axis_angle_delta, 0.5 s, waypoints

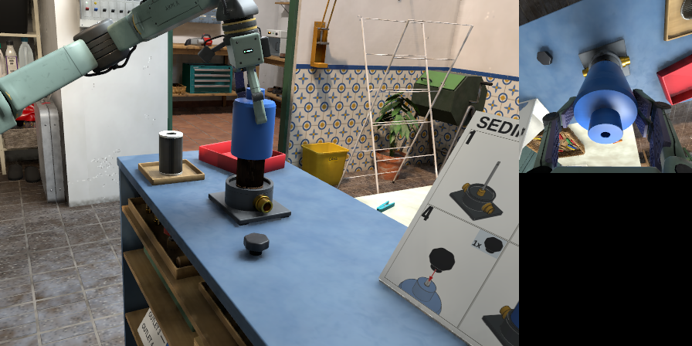R 693 -293 205, 21 -13 -97, 53 85 0, 83. Base. Camera 77 -919 371, 68 66 -32, 71 -70 7

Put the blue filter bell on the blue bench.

position: -0.5 -0.8 11.8; rotation: 0.10 -0.21 -0.97 0.5; gripper: 7.2
base: 0.0 0.0 0.0
